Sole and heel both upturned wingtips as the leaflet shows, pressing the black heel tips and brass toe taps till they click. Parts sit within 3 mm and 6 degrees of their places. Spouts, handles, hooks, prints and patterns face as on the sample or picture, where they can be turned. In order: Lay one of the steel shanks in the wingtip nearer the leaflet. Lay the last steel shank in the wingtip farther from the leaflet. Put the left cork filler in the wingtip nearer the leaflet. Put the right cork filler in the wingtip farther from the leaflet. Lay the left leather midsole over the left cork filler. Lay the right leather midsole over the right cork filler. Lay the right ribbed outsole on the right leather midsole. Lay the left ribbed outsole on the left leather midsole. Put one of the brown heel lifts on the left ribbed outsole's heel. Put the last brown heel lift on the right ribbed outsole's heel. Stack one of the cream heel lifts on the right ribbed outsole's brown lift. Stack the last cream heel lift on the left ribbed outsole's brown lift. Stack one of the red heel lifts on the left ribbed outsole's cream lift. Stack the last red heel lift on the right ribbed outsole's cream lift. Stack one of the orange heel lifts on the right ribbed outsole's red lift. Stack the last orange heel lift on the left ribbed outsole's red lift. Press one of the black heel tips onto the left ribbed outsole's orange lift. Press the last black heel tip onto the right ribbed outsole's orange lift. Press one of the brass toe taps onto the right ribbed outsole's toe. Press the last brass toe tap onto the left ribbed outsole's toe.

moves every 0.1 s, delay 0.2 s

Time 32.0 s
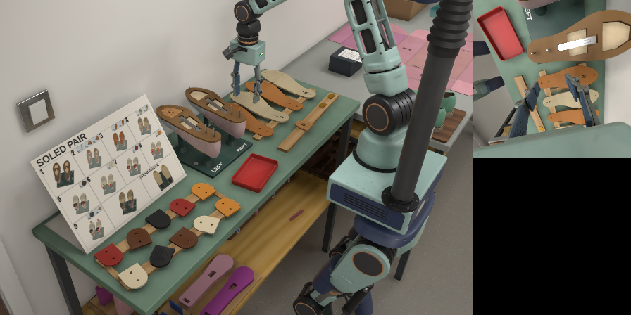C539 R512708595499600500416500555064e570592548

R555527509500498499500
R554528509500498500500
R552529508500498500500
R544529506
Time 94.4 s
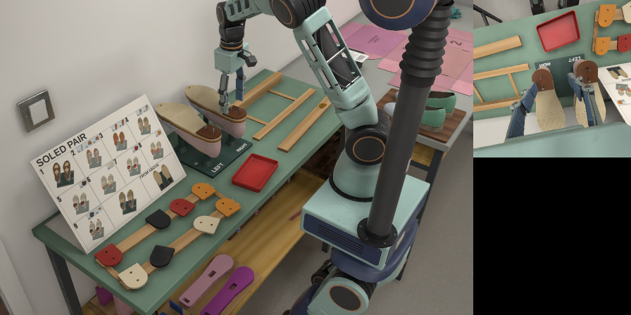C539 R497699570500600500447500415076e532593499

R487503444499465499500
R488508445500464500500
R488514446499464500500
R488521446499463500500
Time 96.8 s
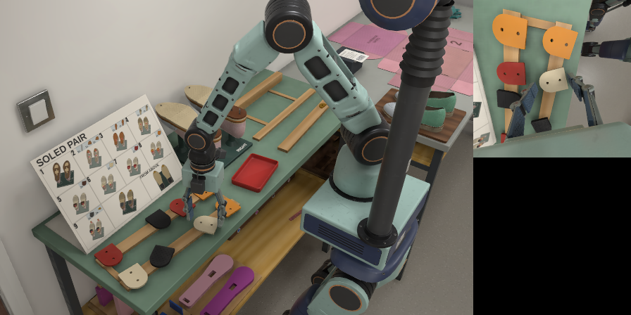C539 R480740487500600500596500472076e526596477

R500505500
hold
hold
R500499500
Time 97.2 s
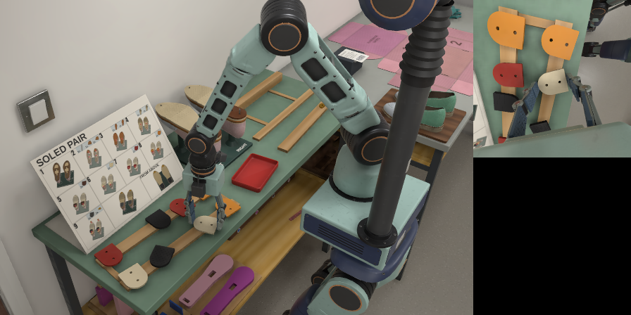C539 R480743487500600500596500472067e524597477

R500495500
R501490501500500500492
R502483505
R504476511500497500500
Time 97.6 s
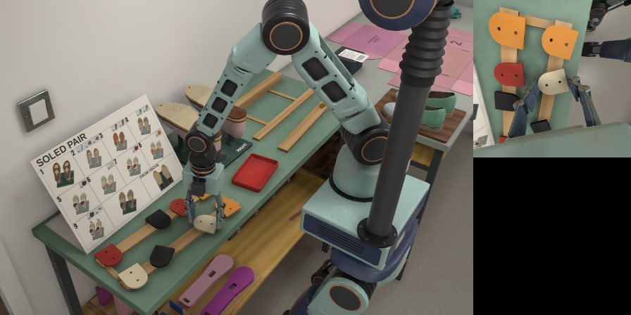C539 R480741487500600500596500472066e524597477

R509473523500488499500
R514473535500479499500
R515476538500471500500
R514479535501466500500
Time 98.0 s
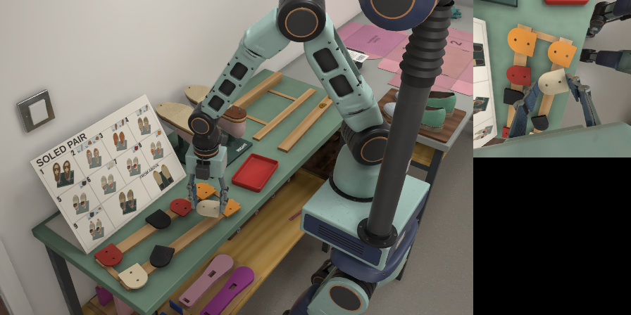C539 R483731494500600500599500484066e532591480

R513481533501464499500
R511482532501464499500
R511482533500462499500
R513482532500462499500
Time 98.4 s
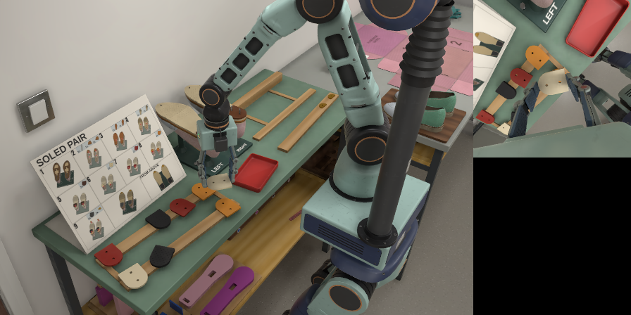C539 R488722508500600500596500528066e543586489

R512482531500463500500
R512482531501463500500
R512482532501463500500
R512482532501462499500
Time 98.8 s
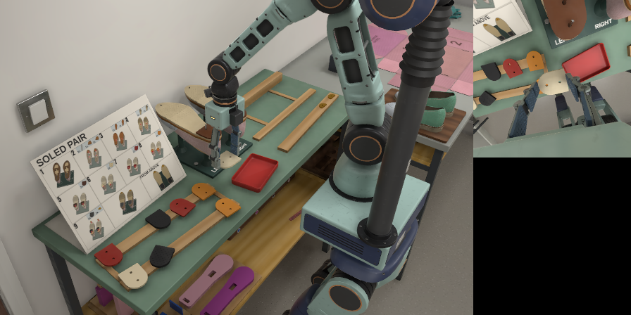C539 R494713524500600499561501579066e550584494

R511483532500463499500
R510483533500463499500
R510485534500463500500
R508487535501462500500
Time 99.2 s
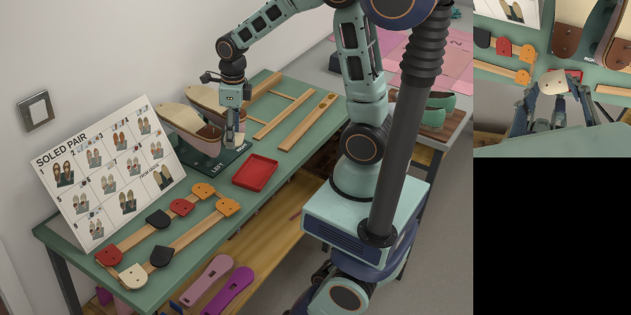C539 R498706536500600500516500599066e556583498

R506490537501462500500e495503511
R503493538501463499500
R500496543500464500500
R498499546500467500500
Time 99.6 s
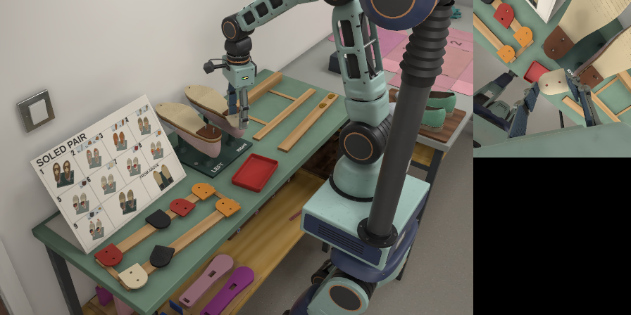C539 R502700554500600499454501589066e556583502

R497502542500477500500
R497504536501486500500
R497507524
R498507513
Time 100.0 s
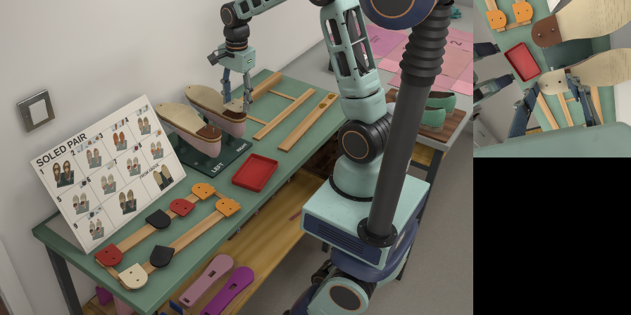C539 R501700572501600498422502562066e551588513

R499504504
hold
hold
R500500500500499500500
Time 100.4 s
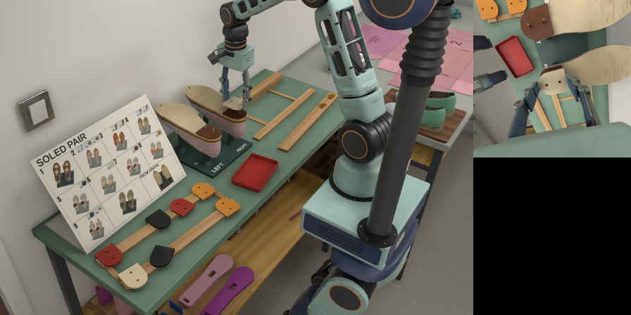C539 R500702577501600499420501560066e548591518

hold
R500500500500500500500
hold
R500502500
R500504500
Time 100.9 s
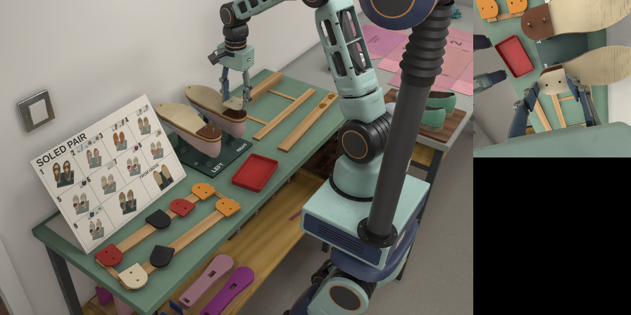C539 R500702577501600499420501559066e548591518

R500505500
R500505500
R500505500
R499505500
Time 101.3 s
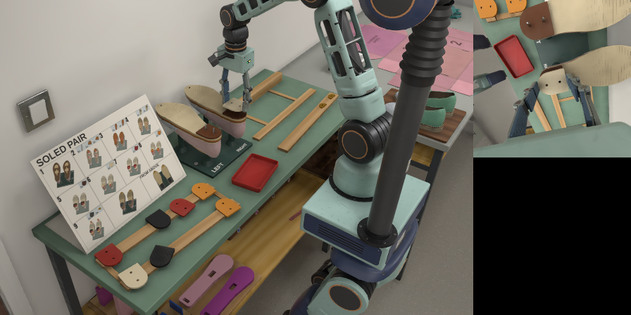C539 R500704577501600499420501560066e548591518

R499506500
R500506500
R500506500
R500505499
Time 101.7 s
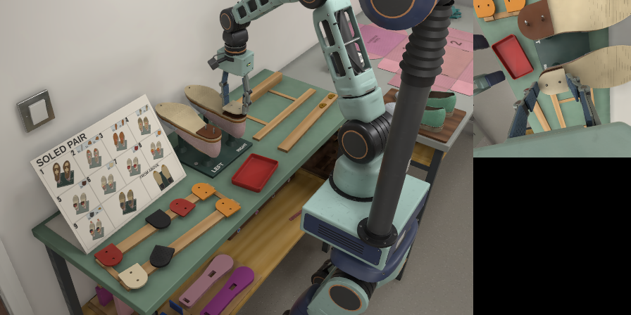C539 R500706577501600499420501560066e547592519

R500505499
R500505500
R500504500
R500502500
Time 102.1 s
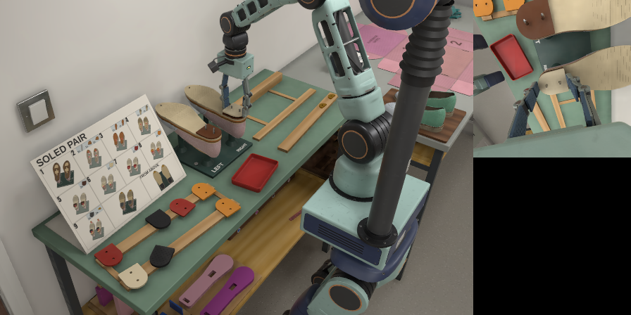C539 R500708577501600499420501560066e546592520

hold
hold
R500500500500500500510
R500500500500500500509
hold
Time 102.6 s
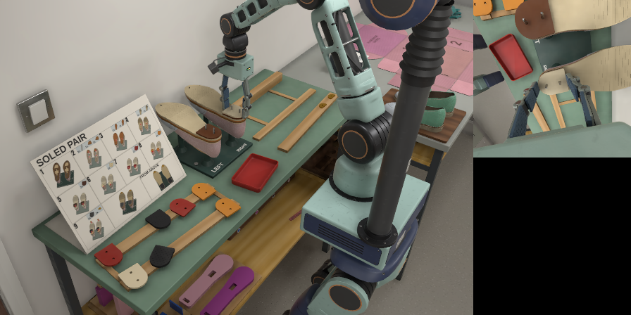C539 R500710577501600499420501560066e546593520

hold
R500499500
R500494500
R500487499
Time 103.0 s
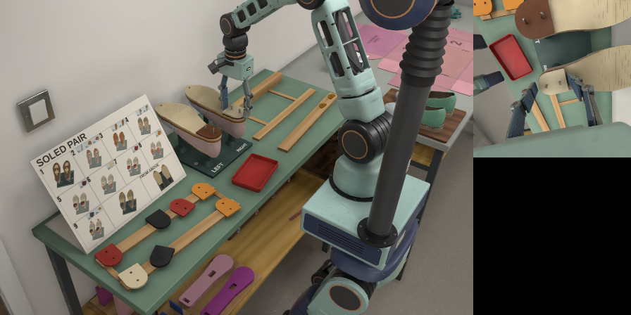C539 R500710577501600499420501560076e546593520

R498479497
R495476490500501500490
R488482476500503500500
R482491462499506500500
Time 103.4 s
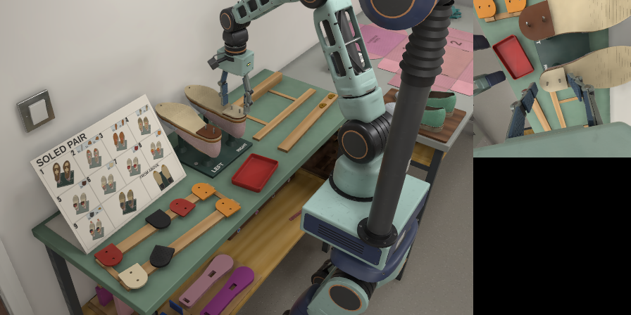C539 R500704577501600499420501560076e548591518

R477496452500511500500
R475499448500516500500
R473502444500521500500
R473506444499524500500
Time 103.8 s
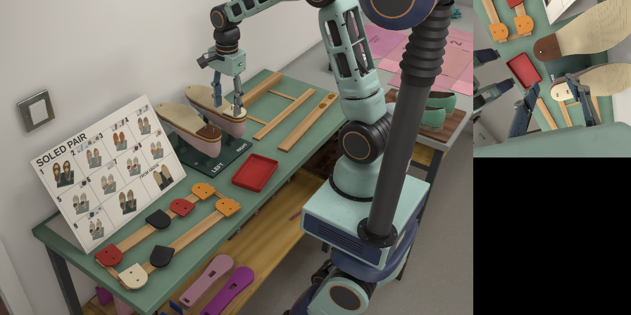C539 R493699562500600499426500567066e549587509

R473510445499525500500
R474512446499525500500
R475515446499525500500
R474516446500525500500
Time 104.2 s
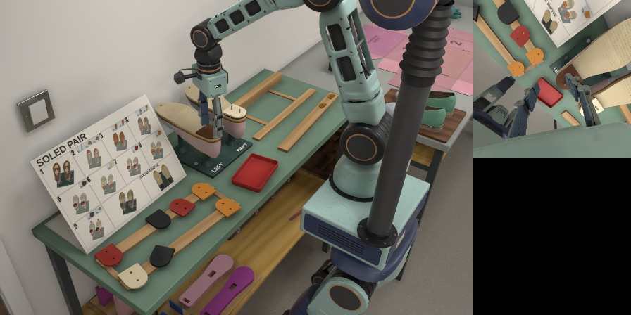C539 R483701540500600500449500586066e546586501

R474517447500525501500
R474517447499525501500
R475517447499525501500
R474517447499525500500e477512475
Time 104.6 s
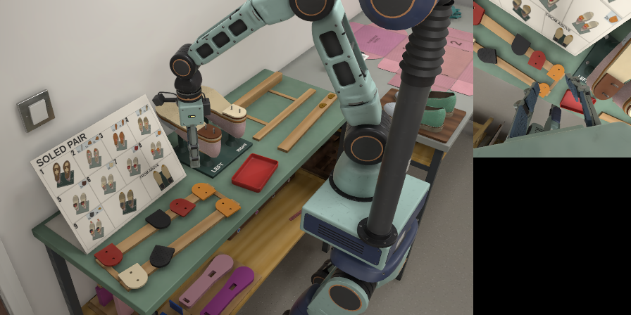C539 R470708513501600500489500599066e539588494

R475517447499525500500e476514473
R474518446500525501500
R475517448500525501500
R475517447499525501500
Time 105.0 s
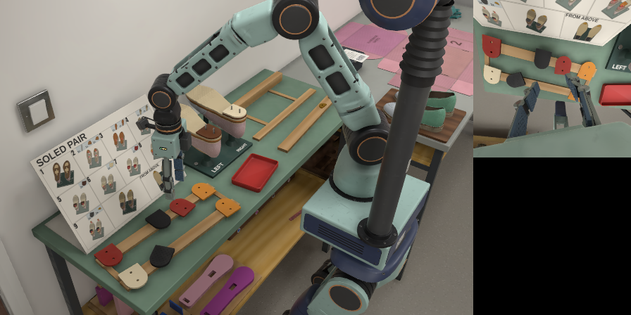C539 R459716490501600500527500596066e528594483

R475517448499524501500
R475518448500522500500
R475520447500517500500
R477522453500512501500
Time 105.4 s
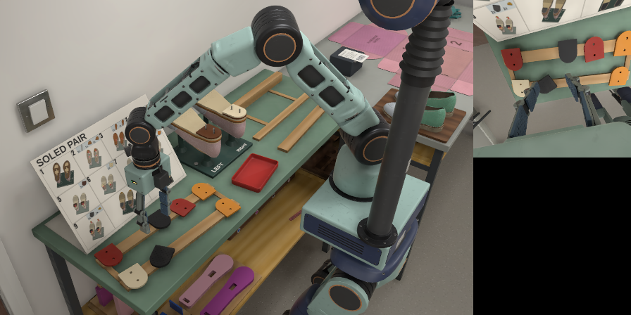C539 R448723467501600500560500580066e519602471

R482524463499507501500
R488523476499503501500
R493518488
R497513495
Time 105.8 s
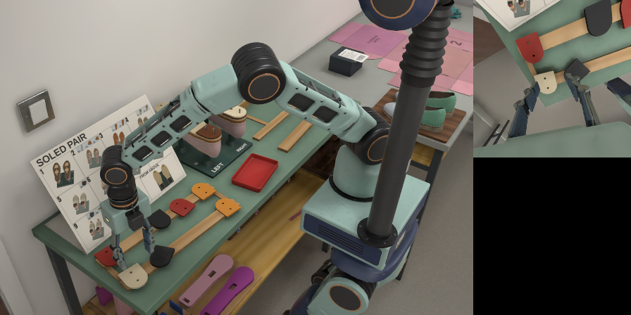C539 R439733446501600501575499567066e510615458

hold
hold
hold
hold
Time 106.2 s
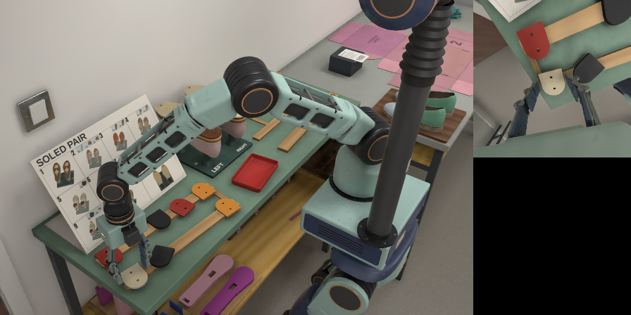C539 R437739443501600500575499566066e508620456

R500503500
R500506500
R500508500
R500506500500500501485
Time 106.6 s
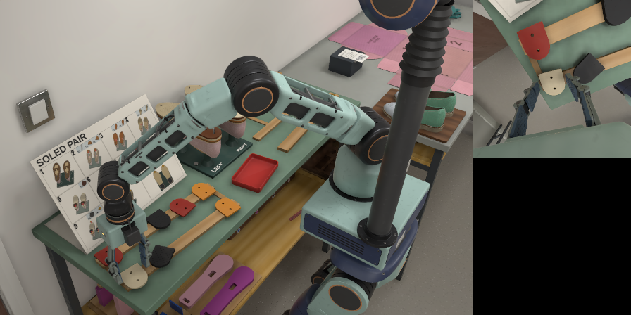C539 R437739443500600500575500566066e508620456

R500503500
R500501500
hold
R500500501
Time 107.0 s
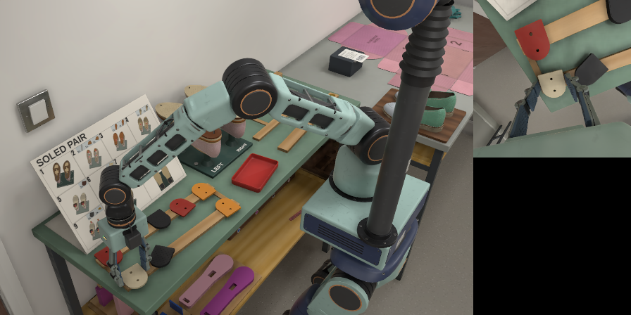C539 R437742443500600500575500566058e507621456

R500496501500500500492
R500490501
R503481507
R507475516
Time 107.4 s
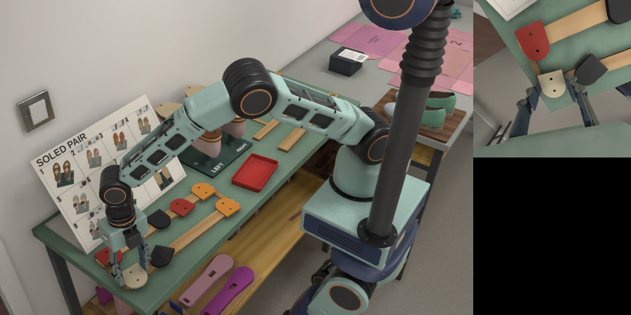C539 R437741443500600500575500566057e507620456

R512474531500499500500
R517475545
R520476551500498499500
R521476553501497499500
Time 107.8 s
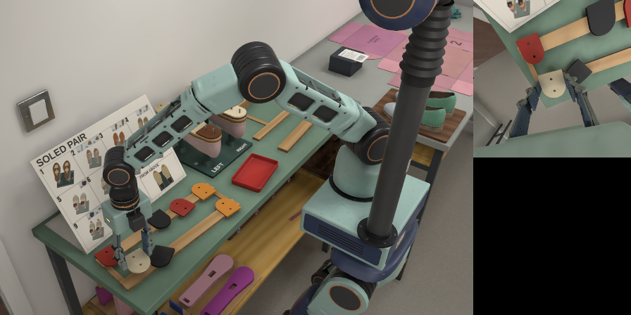C539 R439733448499600500575501566057e512612461

R522476555501496499500
R522477554500496499500
R522477554500496499500
R522477555501496499500
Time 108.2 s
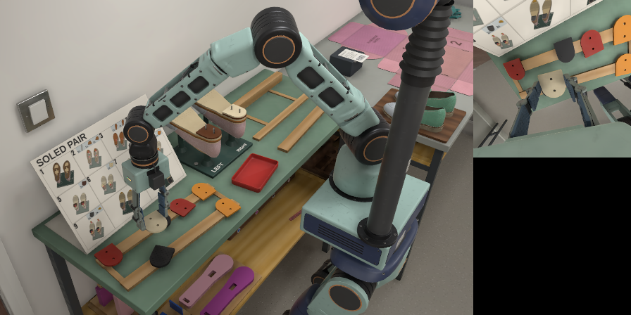C539 R449721474499600500572501570057e521600473

R521477554501496499500
R521477555501496499500
R522478554500497499500
R522479556500497500500
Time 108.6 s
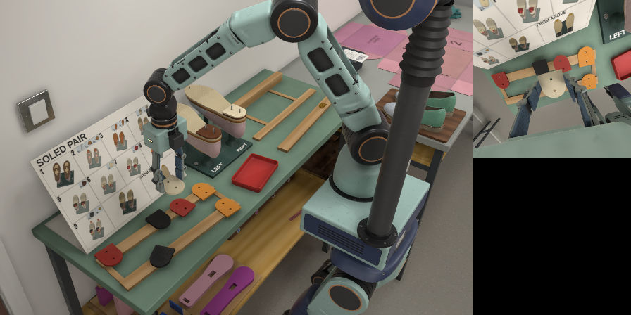C539 R458711498499600500567501574057e530592484

R522482556501496500500
R522486556501496499500
R523491558501497499500e505500515
R522496556500498500500e501502515
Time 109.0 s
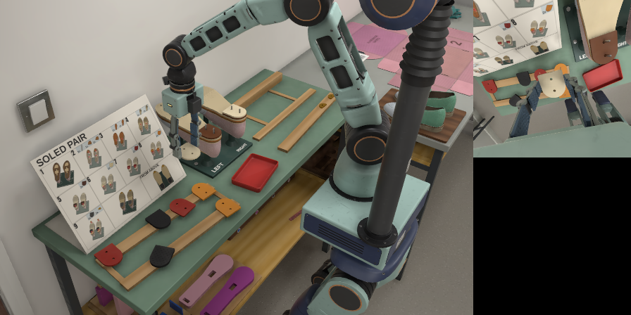C539 R468702522499600499563501578057e538588492

R519501548500498500500
R516504540
R510507526
R505508513
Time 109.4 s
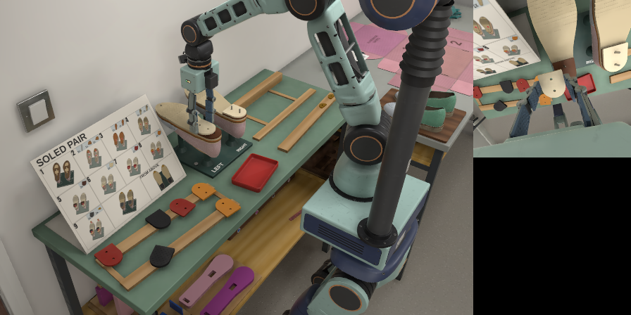C539 R477699545499600499560501580057e539589499

hold
hold
R500500500
hold
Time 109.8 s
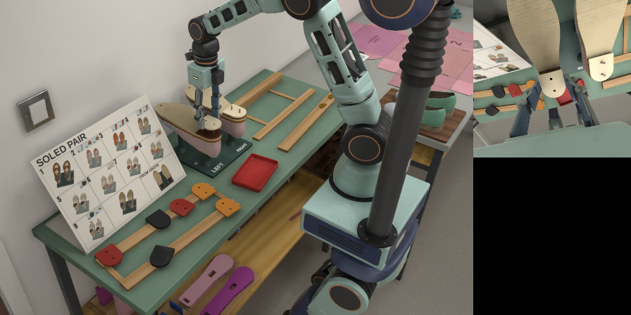C539 R480702553499600499560501580057e538590503

hold
R500502499
R499504499
R499506499
R500506500
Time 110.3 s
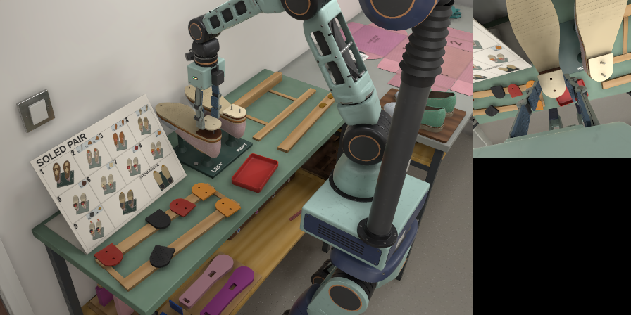C539 R480702553499600499560501580057e538590503

R500505500
R500505500
R500505500
R500505500
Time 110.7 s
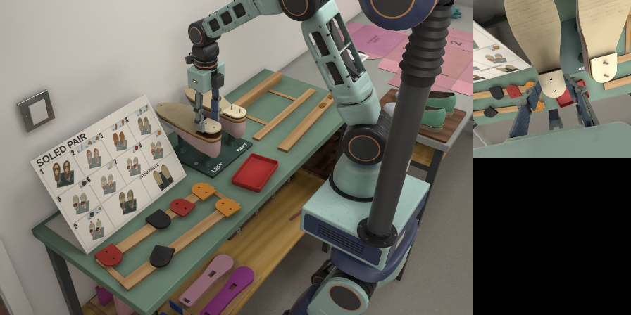C539 R479705553500600499560501580057e537591503

R500506500
R500506500
R500505500
R500503500
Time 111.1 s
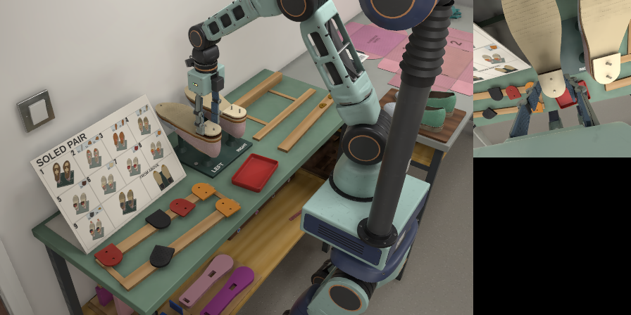C539 R479707553500600499560501580057e536592504

hold
hold
R500500500500500500510
R500500500500500500509
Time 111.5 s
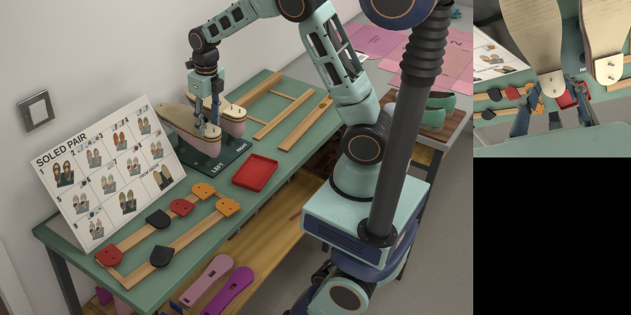C539 R479709553499600499560501580057e535592504

hold
hold
R500498500
R500494500
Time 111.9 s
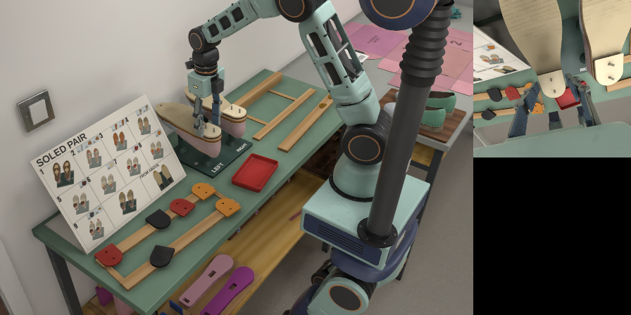C539 R479709553499600499560501580066e535592504

R500487500
R499480498
R495480492
R487489482
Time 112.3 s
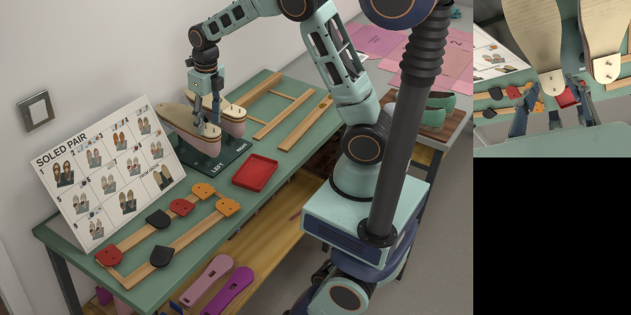C539 R479706553500600499560501580066e536591503

R481500472
R475508463500501500500
R471513457500502500500
R468515453500502500500
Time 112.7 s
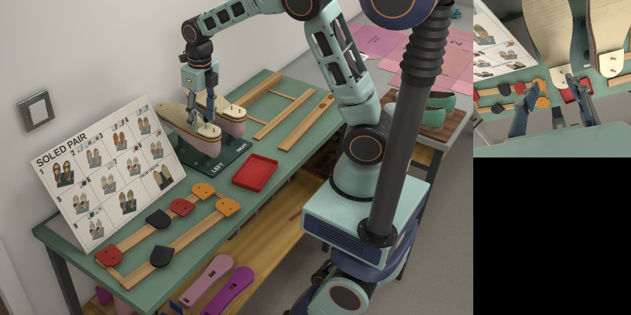C539 R474701545499600499560501580066e537590500

R468515453500502500500
R468515452500502500500
R469515453500502500500
R469515453500502501500
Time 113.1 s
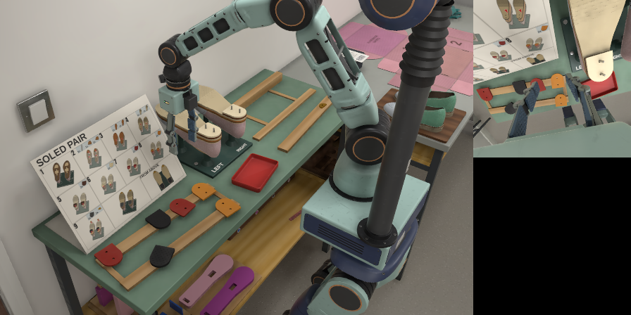C539 R461707525500600500562500578066e530593494

R468516453499502501497
R469517453499502501500
R469517454500502501500e478520478
R469518453500502501500e477523476
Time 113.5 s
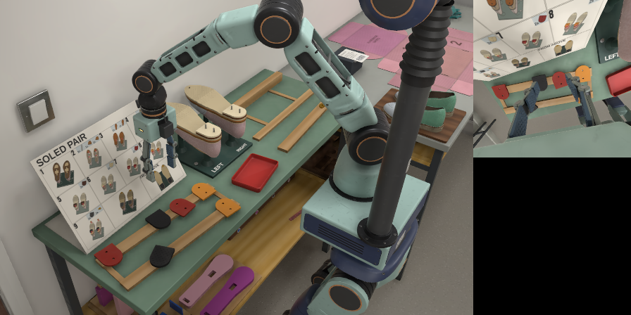C539 R448714505500600500565500576064e521599486

R469518453500502500500
R469518454500502501500
R470519455499502501500
R470521455499502501500
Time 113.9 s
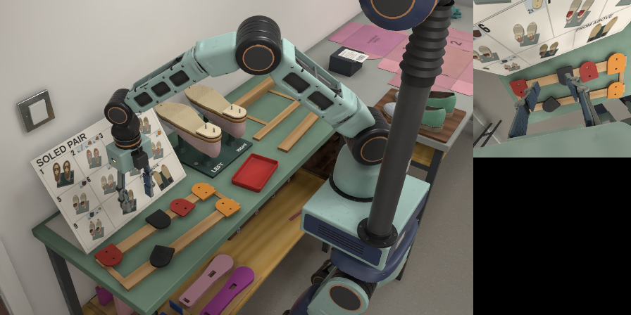C539 R436721486500600500567499574063e510610476

R473523461
R480524470
R487523482
R493518491
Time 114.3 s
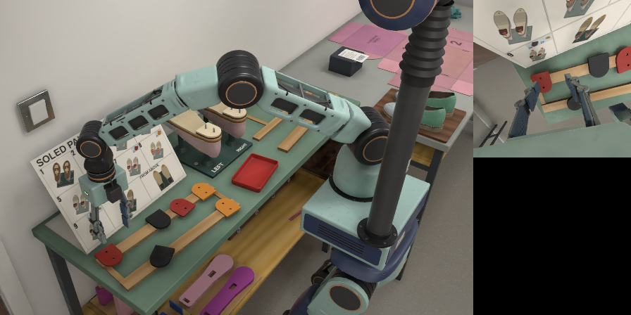C539 R422731465501600500569499572063e501625468

R498511497
hold
R500501500
hold
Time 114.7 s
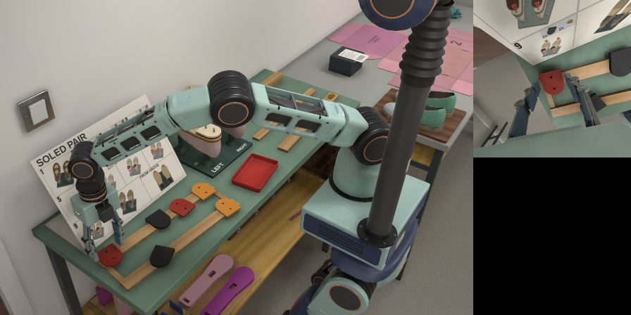C539 R418739459500600500569500572063e498633466

hold
R500503500
R500506500
R499507500
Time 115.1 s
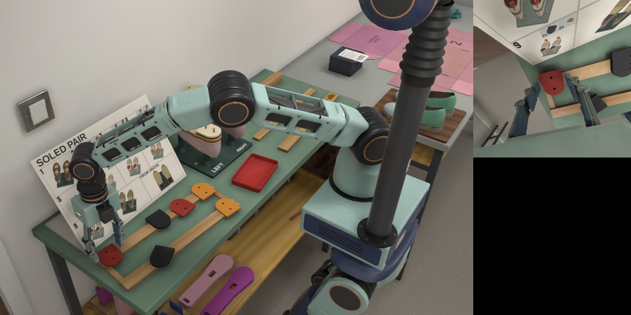C539 R418739459500600500569500572063e498632466

R499506500500501500486
R500504500
R501502500500500500500
hold
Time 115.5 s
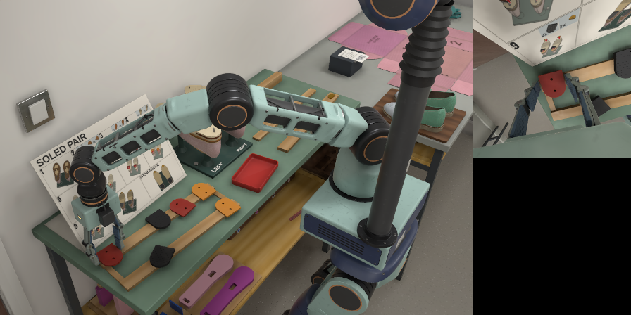C539 R418742459500600500570500572061e497634465

R500500500
R500496500500500500492
R500490501
R504482505
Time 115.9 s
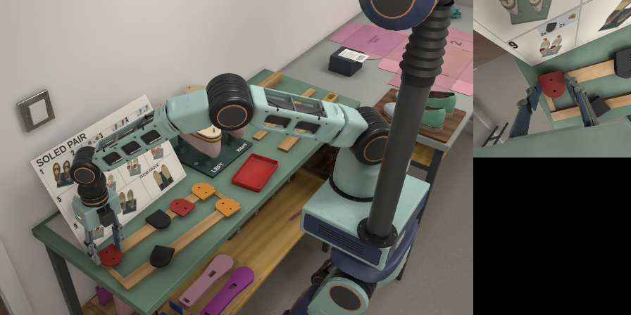C539 R418742459500600500569500572056e497634465

R508475513
R517473526500499500500
R525475537
R529476544500499499500
